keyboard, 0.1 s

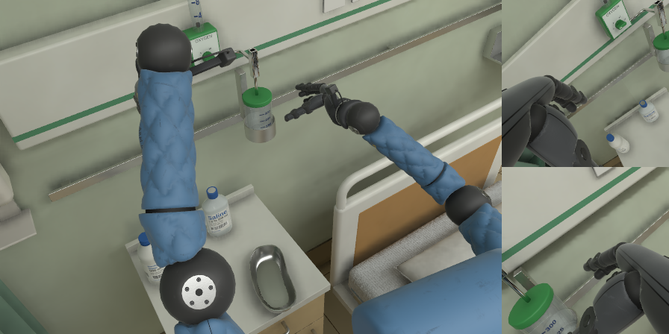R 53 696 948, -86 41 31, 34 1 94, 96, tips 17 -13 122, 29 106 123, 6 107 125, -18 107 121. L -176 479 617, 0 100 0, 50 0 -86, 96, tips 17 13 122, 29 -106 123, 6 -107 125, -18 -107 121. Camera 1955, -6 69 72, 100 9 0

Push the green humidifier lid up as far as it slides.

R> r1
